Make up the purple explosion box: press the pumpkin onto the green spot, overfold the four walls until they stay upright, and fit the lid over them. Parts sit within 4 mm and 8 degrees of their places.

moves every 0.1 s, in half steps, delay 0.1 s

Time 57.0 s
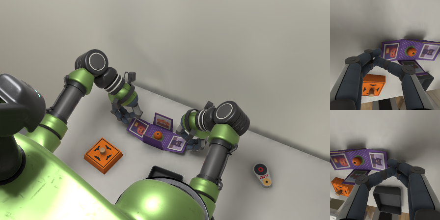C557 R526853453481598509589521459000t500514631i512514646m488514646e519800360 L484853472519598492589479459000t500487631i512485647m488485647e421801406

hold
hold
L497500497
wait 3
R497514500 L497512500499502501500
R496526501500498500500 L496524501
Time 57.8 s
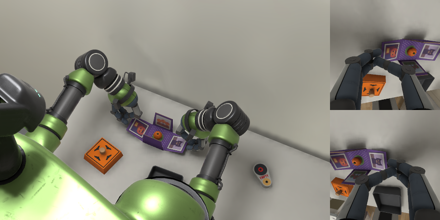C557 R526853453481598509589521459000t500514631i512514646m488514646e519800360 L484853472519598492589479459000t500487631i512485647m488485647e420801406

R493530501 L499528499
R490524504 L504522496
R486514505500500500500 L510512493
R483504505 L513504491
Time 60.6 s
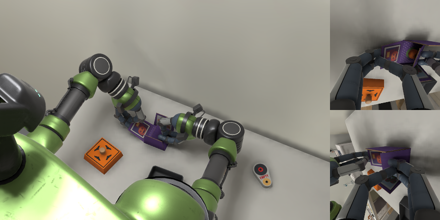C557 R506853462436571529564571470000t500513632i512515646m488515646e521797365 L486857471518598491589480458000t500488632i512487646m488487646e422800406

hold
Rm500499501
Ri500499501
L502498496
R497502497i500500501m500499502 L506494495
R500502497 L512490492
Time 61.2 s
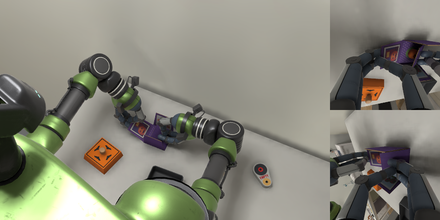C557 R506853462436571529564571470000t500513632i512514647m488514647e521797365 L486857471518598491589480458000t500488631i512487646m488487646e422800406

Ri500501500m500500501 L516484491
Rm500502500 L517480489
R497502497m500503499 L520480487
Rm500504499 L523480487499500499500
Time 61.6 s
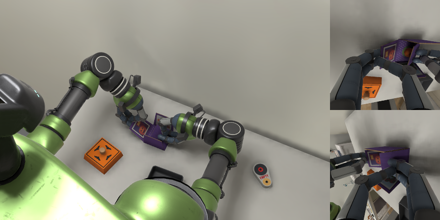C557 R507853462436571529564571470000t500513632i512515647m488513647e521797365 L488854470518598491589480459000t500488631i512486647m488486646e422800406

L525482485497500494500
Rm500501500 L525486485495500491500
Rm500499501 L525492485491500481500
L522496485487500471500
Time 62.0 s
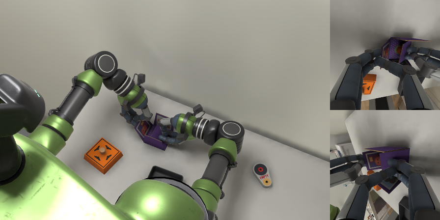C557 R507853462436571530564571470000t500514631i512515647m488516646e521797365 L492850469521597490588477459000t500488631i512486647m488486646e423800406

Rm500498501 L519500488483500464500t500497499i500499500m500498500
Rm500497501 L516498491482500462500t500493498m500498501
Rm500498500 L514500492482500460500t500496498
L512502492482500460500t500499499
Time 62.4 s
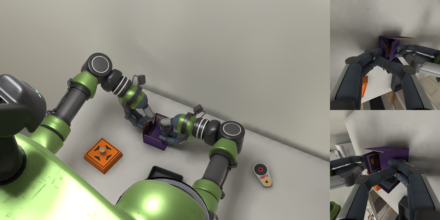C557 R507853462436571529564571470000t500514631i512515647m488514647e521797365 L496850466539590481582457462000t500487631i512485647m488485647e422800406

Rm500499499 L510504493483500461500
Rm500500499 L510504493484500465500i500501500
Ri500499499 L510506493488500475500
L507504493492500486500
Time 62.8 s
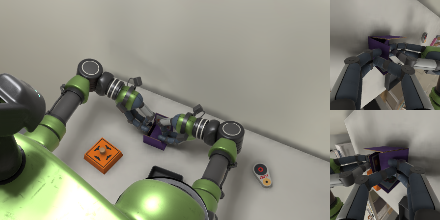C557 R506853462436571529564571470000t500514631i512515647m488514647e521797365 L499850465559576472569435468000t500486631i512484647m488484647e420799409

L504502496496500493500
Ri500499500 Li500502499m500502499
R499500499m500499500 L502500496i500503499m500503498
Li500504499m500504498
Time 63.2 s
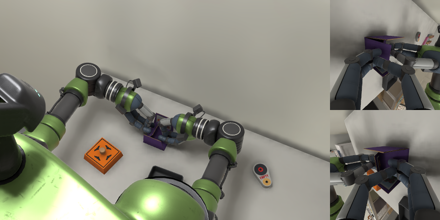C557 R506853462436571529564571470000t500514631i512515646m488515646e521797365 L500851465564571469564429470000t500486631i512484647m488484647e421799411

Rm500498501 Li500505498
Ri500499501 Li500507498m500501500
Li500508498
L500500497
Rm500499499 Li500508498m500501500
Ri500500499m500499498 Lm500501500
hold
Ri500500498m500500499 Li500506498
Ri500500499
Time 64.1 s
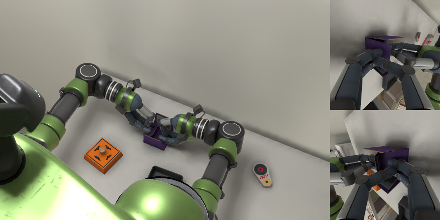C557 R507853462436571529564571470000t500514631i512515646m488515646e521797365 L500851465564571470564429471000t500486631i512486647m488485647e421799411

Rm500500501 Li500504499
Ri500499501m500499501
Ri500499501m500499502 Li500503499
R496500498m500498502 Li500502499
Rm500498501
Rm500498500 Li500502499
Rm500498499 Lm500502499
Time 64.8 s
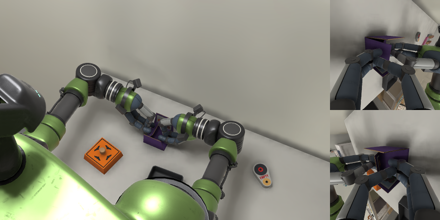C557 R507853462436571529564570470000t500514631i512515647m488514647e521797365 L500851465564571469564429470000t500486631i512486646m488484647e421799411

Rm500499498 Li500501499m500503499
Rm500500498 Li500501500m500504499
Rm500500498 Li500500501m500505499
Ri500498500m500500499 Lm500506498
Rm500499500 Lm500506499
Ri500497500 Li500501500m500501500
Ri500497500 Lm500499500
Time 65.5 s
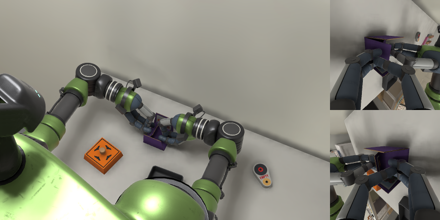C557 R506853462436571529564570470000t500514631i512515647m488516646e521797365 L500851465564571469564429470000t500486631i512485647m488485647e421799411

Ri500497500m500499500 Li500501499
Ri500497500
hold
Li500502499
Ri500498499 Lm500501500
hold
Ri500499499 Li500501500m500502500
Rm500497500
Ri500500499m500496500 Lm500503501
Ri500501500m500495500
Ri500500501 Li500501500
Lm500503499
R499500499i500499500
R503496497 Lm500502498
R509490495i500498499m500497498 Lm500502497
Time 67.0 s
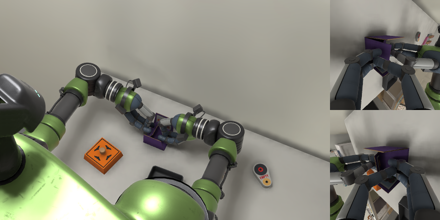C557 R507853462436571529564570470000t500513631i512515647m488514647e521797365 L500851465564571469564429470000t500486631i512484647m488486647e421799411

R512486492i500499499m500499498 L502500496m500501498
R515486489i500499500m500500499 L502500496m500500499
R512490492 L506502495m500500501
Rm500499500 L512506492
